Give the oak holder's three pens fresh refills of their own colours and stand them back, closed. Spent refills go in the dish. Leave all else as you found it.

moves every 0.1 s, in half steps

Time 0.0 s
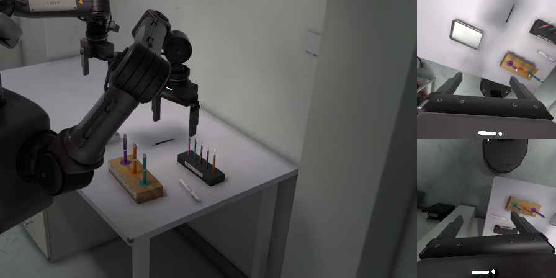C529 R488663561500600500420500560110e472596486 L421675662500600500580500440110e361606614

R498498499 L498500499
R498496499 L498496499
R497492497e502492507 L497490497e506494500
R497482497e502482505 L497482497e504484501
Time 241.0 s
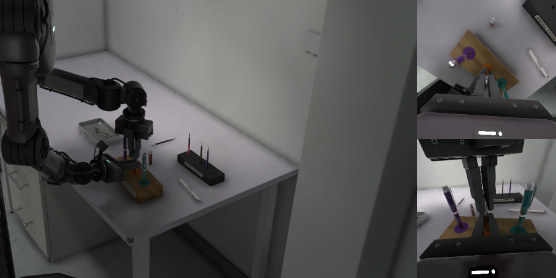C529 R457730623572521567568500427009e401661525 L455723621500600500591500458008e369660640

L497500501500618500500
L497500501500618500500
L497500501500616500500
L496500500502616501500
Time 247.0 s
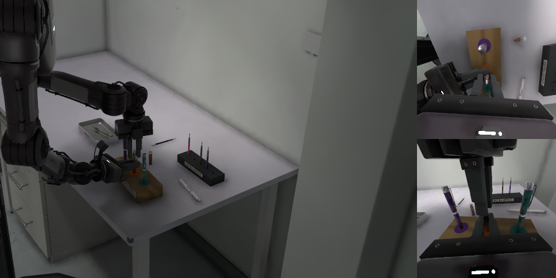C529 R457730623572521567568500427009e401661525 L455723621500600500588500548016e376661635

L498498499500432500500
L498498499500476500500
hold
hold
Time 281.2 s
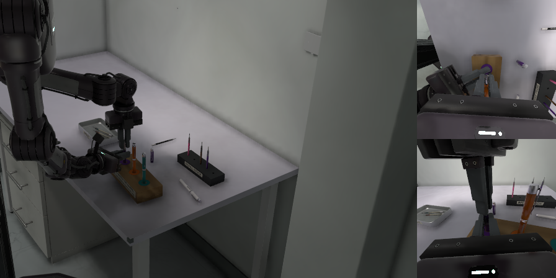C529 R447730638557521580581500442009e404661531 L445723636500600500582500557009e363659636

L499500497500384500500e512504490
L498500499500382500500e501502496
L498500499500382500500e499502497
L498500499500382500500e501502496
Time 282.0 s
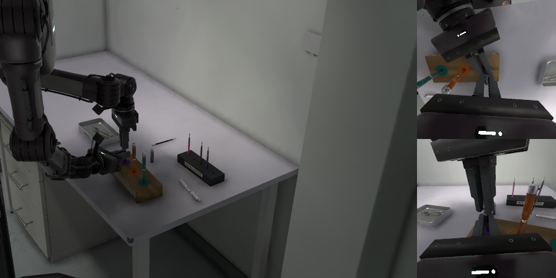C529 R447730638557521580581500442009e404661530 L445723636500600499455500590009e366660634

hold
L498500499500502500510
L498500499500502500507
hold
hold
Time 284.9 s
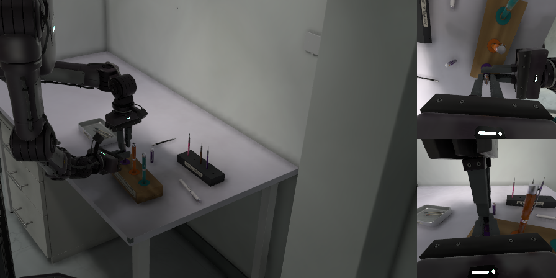C529 R447730638557521580581500442009e404661530 L445724636501600500420500440016e361659641

L499498497500618500500
L498498499500618500500e526504505
L496500499502616501500e514500503
L497500497502616501500e503500497
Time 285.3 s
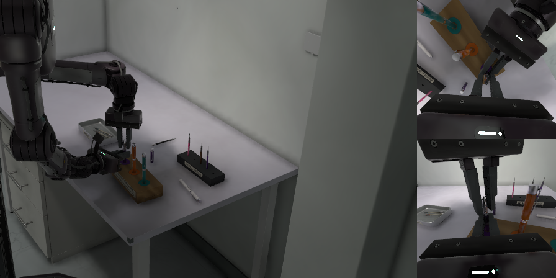C529 R447730638557521580581500442009e404661530 L445724636500600500403500524016e365659643

L497498497500618500500e503500497
L499498497500618500500e503500499
L501498498500592500484e501500498
L498500499500544500500
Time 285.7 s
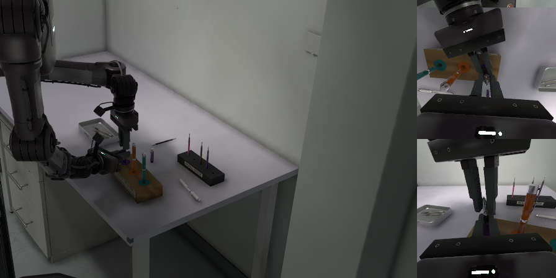C529 R447730638557521580581500442009e404661530 L445723636500600500451500587016e365659643

hold
hold
L499498497500500500500
hold
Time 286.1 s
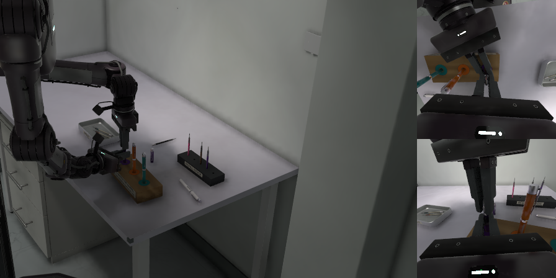C529 R447730638557521580581499442009e404661530 L445724636500600500456500590009e365659643

hold
hold
L498498499500474500500
L498498499500426500500
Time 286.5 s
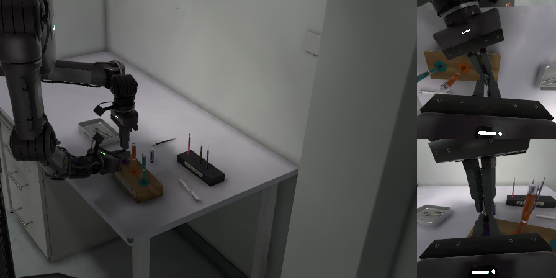C529 R447730638557521580581499442009e404661530 L445724636500600500442500582009e365659642

L499498497500392500500
L499498497500382500500
L498498499500382500500
L498498499500382500500
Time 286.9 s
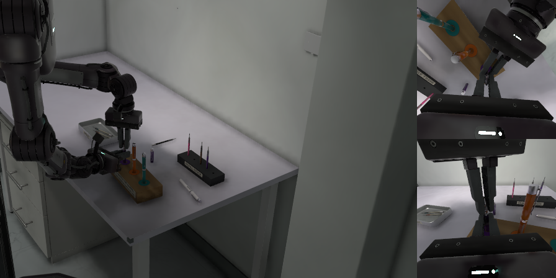C529 R447730638557521580581499442009e404661530 L445723636500600500400500506009e359658640

L498498499500382500500
L498498499500384500500
L498498499500384500500
L498498499500382500500
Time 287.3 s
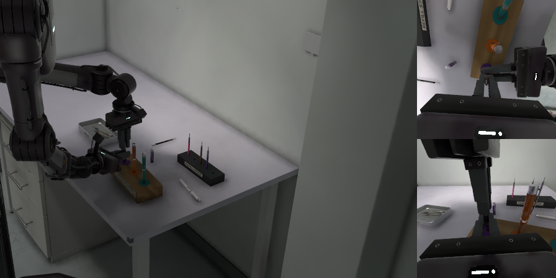C529 R447730638557521580581499442009e404661530 L445723636500600500432500426009e356657639

L498498499500382500500
L498498499500382500500
L498498499500382500500
L498498499500384500500
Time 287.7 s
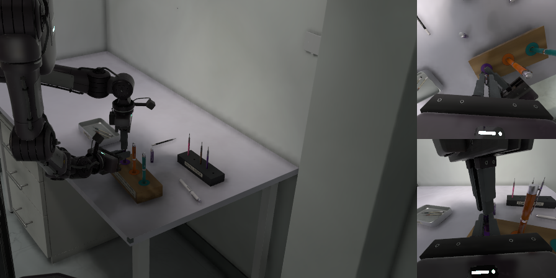C529 R447730638557521580581499442009e404661530 L445723636500600500516500401009e355657639

L498498499500382500500
L498498499500382500500
L498498499500382500500
L498500499500382500500
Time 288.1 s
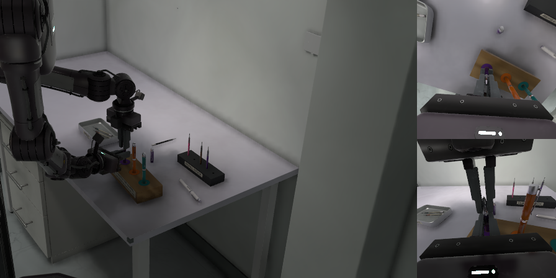C529 R447730638557521580581500442009e404661530 L445723636500600500587500451009e357657638

L498500499500382500500
L498498499500384500500
L498498499500384500500
L499498497500382500500
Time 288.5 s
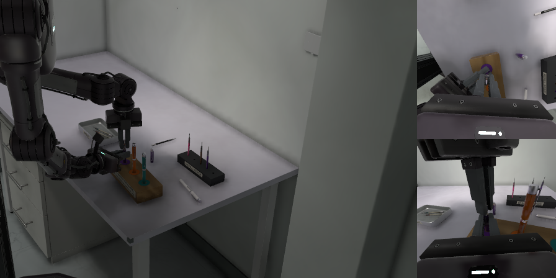C529 R447730638557521580581500442009e404661530 L445723636500600500593500537009e361658637

L499498497500382500500
L498498499500382500500e521504491
L498498499500384500500e510502497
L498498499500384500500e504502501
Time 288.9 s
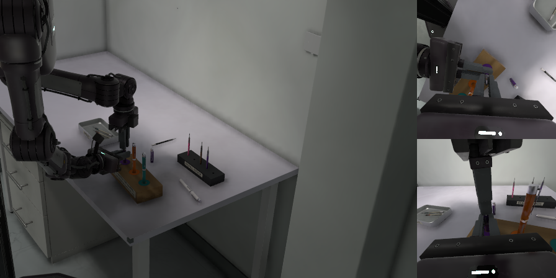C529 R447730638557521580581500442009e404661530 L445723636500600500529500596009e365659634

L498498499500382500500e500500504
L498498499500382500500e501500503
L498498499500408500500
L498500499500456500500
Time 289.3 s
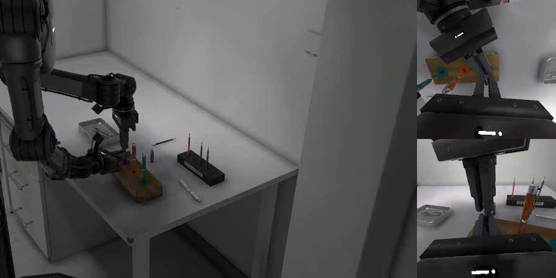C529 R447730638557521580581499442009e404661530 L445723636500600500457500590009e366659634

hold
hold
hold
L499494497500500500500
L499492497
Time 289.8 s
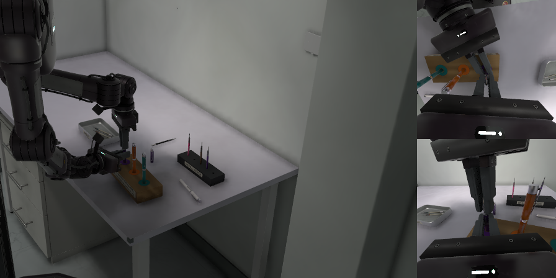C529 R447730638557521580581500442009e404661530 L445723636500600500456500590009e366660634

L498494499
hold
hold
L499490497e497500525
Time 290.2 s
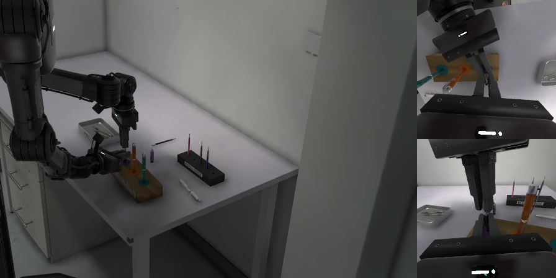C529 R447730638557521580581500442009e404661530 L445722636500600500456500590009e366660636

L501480498e498500546
L499466502e503496565
L499454502501504498500e510492581
L500446506506518496500e514486595
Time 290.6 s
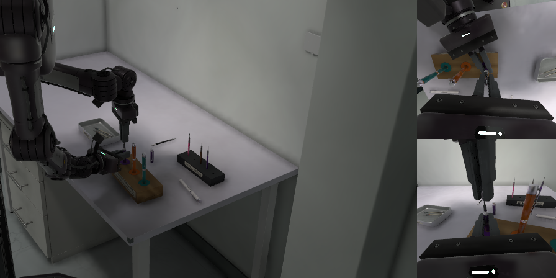C529 R447730638557521580581500442009e404661530 L445715636501600500457500590009e367659650

L500446513510534495500e512480594
L498460523515556495500e497480565
L499482532518574496500e476484529
L497512542520582499500e457496488
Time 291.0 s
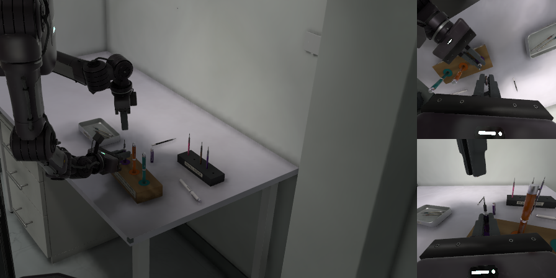C529 R447730638557521580581499442009e404661530 L445707641506599510496490599009e366655665

L497536548520584503500e449504455
L494552549520584510500
L492560550520584514500
L489560547518584515500
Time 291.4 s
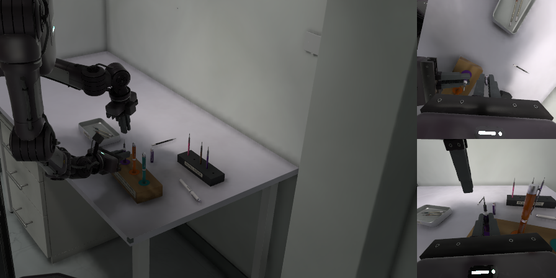C529 R447730638557521580581499442009e404661530 L444718652509598519557479580009e356655655

L488558543515586518500
L489558536507588520500
L490556533500588522500
L489552528492586521500e502506456
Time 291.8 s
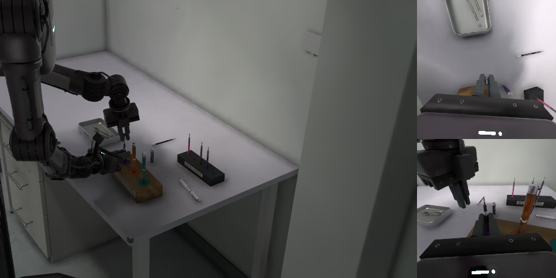C529 R447730638557521580581499442009e404661530 L442731661507598519596488526009e352655647

L490548522484584520500
L489546513481574516500
L492544505481560512500
L493538502486538508500
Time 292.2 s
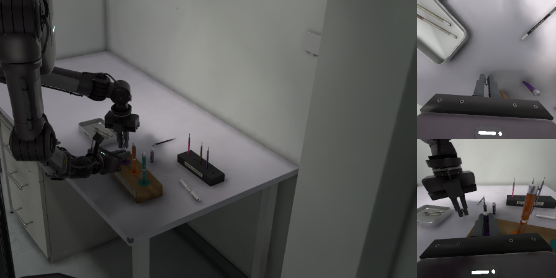C529 R447730638557521580581499442009e404661530 L440742665502600504596499472009e358658638

L496530499492518504500
L498520499497508501500
L498512499500502500516
L498506499
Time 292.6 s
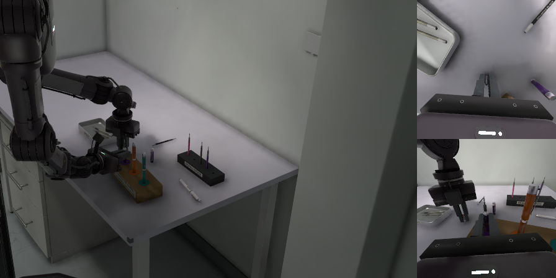C529 R447730638557521580581499442009e404661530 L440747665500600500593500463009e361659638

hold
hold
hold
hold
L501496498
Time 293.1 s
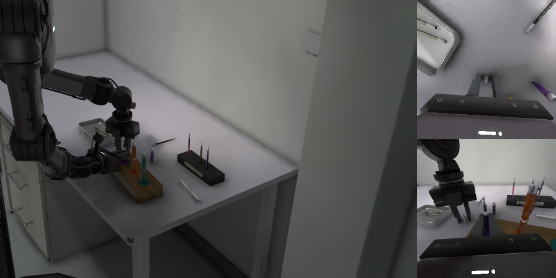C529 R447730638557521580581499442009e404661530 L440748665500600500593500464025e361659638

L499488497
L499480497
L498468499
L498458499
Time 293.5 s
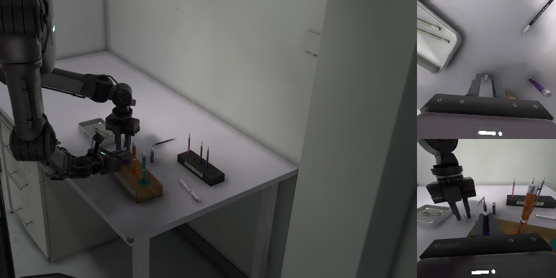C529 R447730638557521580581499442009e404661530 L440743665500600500593500464025e360658637

L497464497
L499474497
L500486500
hold
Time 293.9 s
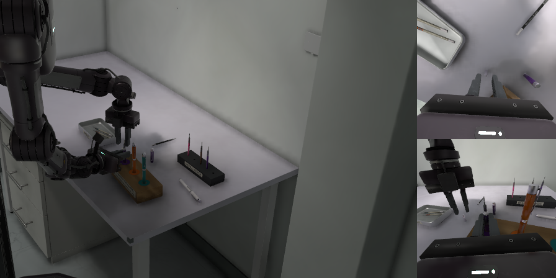C529 R447730638557521580581499442009e404661530 L440738665500600500593500464025e359658635

hold
hold
L500490489500508494497
L500480478500520487500
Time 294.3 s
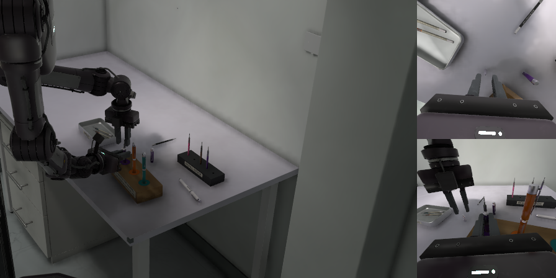C529 R447730638557521580581499442009e404661530 L440736664503600500591497460025e358658634

L499466468504536478500
L500454460509548471500e432474517
L501444451509558469500e424466531
L501438447508566467500e428460537
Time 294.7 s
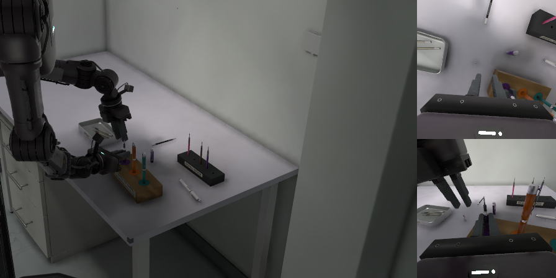C529 R447730638557521580581499442009e404661530 L440726655524597501567484428025e344652637

L501438447509570465500
L501438447511570466500
L504442448513570466500
L506450451516572468500
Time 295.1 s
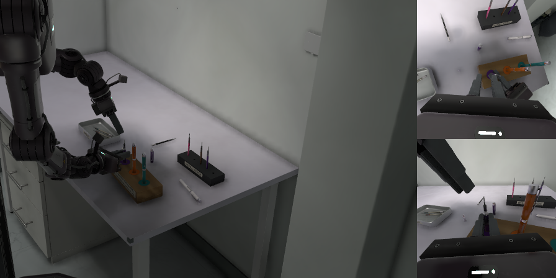C529 R447730638557521580581499442009e404661530 L441713644546588490515481403022e331642649

L509468454521572474500
L513488460522570481500
L515514471521556489500
L513536482517540496500
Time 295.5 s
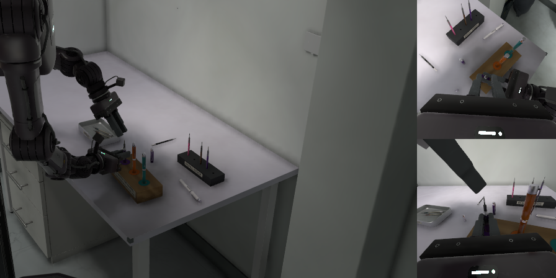C529 R447730638557521580581499442009e404661530 L444713637550585480467497406022e332639661

L511544487511522500500
L507542492
L502530494
L501518496500500500478
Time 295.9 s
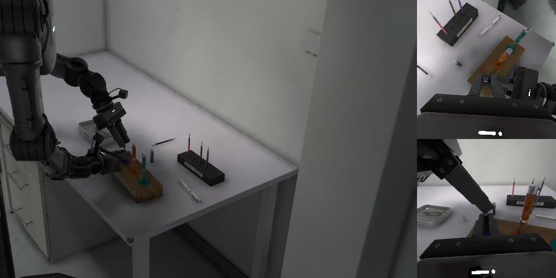C529 R447730638557521580581500442009e404661530 L446721635548585480461500408022e337643662

L501508498
hold
hold
hold
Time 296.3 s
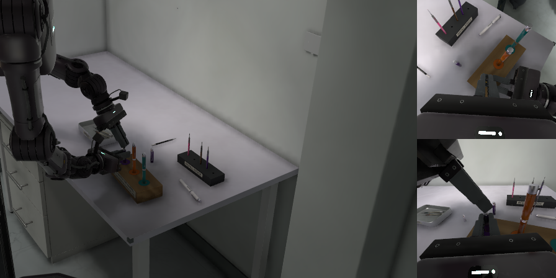C529 R447730638557521580581499442009e404661530 L446722635548585480461500408004e338643662

hold
hold
L499490497
L499478497e493498495
L499460497
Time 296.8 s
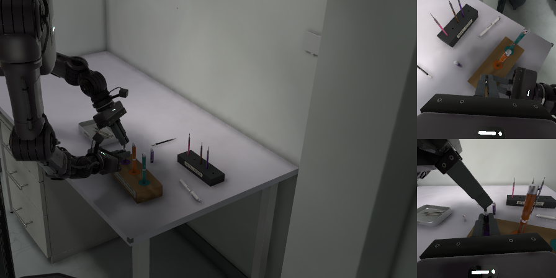C529 R447730638557521580581499442009e404661530 L446718635548585480461500408004e337643662

L498446499
L496436499
L499432497
L499434497
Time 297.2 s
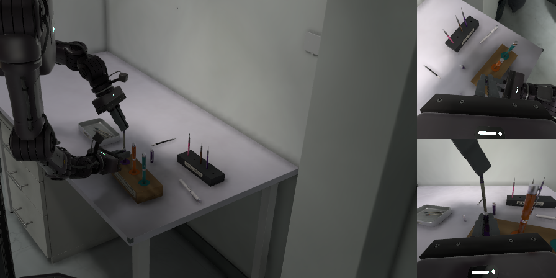C529 R447730638557521580581499442009e404661530 L446704635548585480461500408005e335641663

L499442497
L499456497
L499472497
L499486497
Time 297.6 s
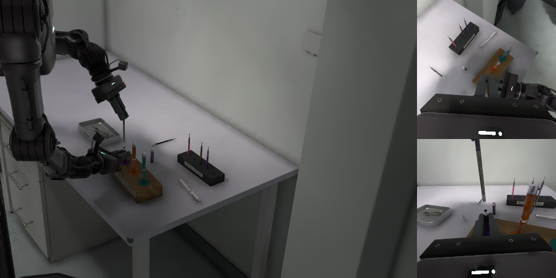C529 R447730638557521580581499442009e404661530 L446696635548585480461500408005e336640665

hold
L498498499
hold
L496498499500502500500
L492500504502512501500
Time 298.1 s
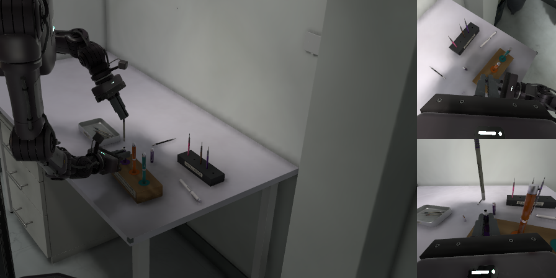C529 R447730638557521580581499442009e404661530 L446696636548585479461500408005e336640665

L486502514503526503500
L473512533506544507500
L458520550509560505500
L449530566508568501500
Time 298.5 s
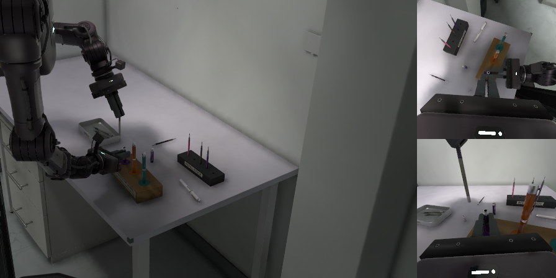C529 R447730638557521580581500442009e404661530 L440699643537588470434502425005e340637677

L445536573511570493500e500454551
L446540576513570483500e487456534
L448542575515568476500
L452540576518566468500
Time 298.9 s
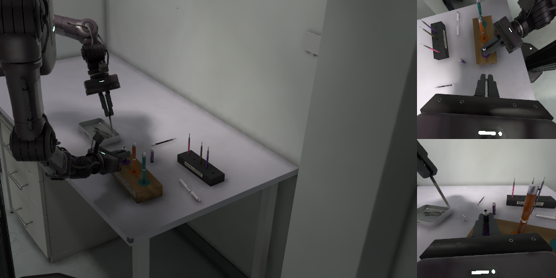C529 R447730638557521580581499442009e404661530 L429707660528588461406516469005e338626686

L457540576520566463500
L459540574524566458500
L463538571528566455500
L466534568531566452500
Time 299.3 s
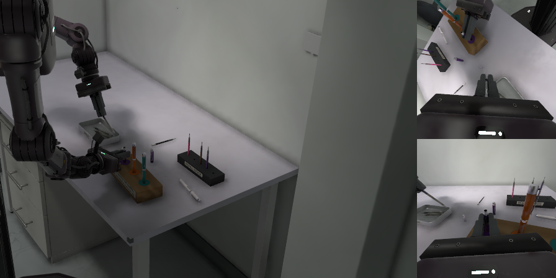C529 R447730638557521580581499442009e404661530 L420716676535585460413545521005e335618689

L469532565532566450500
L471532560536568449500
L474528557539570448500
L477526551540570451500
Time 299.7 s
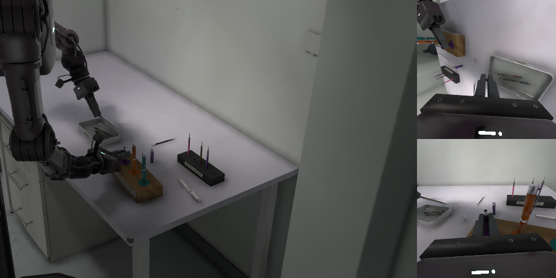C529 R447730638557521580581499442009e404661530 L414723690546580460459559570005e336613693

L481524546542570452500
L485520539545572453500
L488518532547572454500
L492520522545570455500
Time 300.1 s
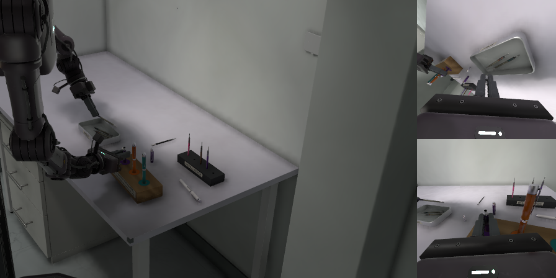C529 R447730638557521580581499442009e404661530 L411729700552575459522534591005e343611699

L494518515541562458500
L498514510533546468500
L499510504523530479500
L498504499511514487500e511502504
